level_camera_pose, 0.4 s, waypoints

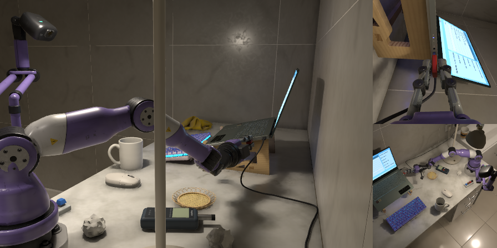R 192 236 865, 60 -8 79, -24 -97 8, 13. Camera 356, 0 21 98, 100 -1 0
R548559466560492579476403508013

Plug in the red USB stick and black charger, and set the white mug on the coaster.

R548560467561496579478403512000
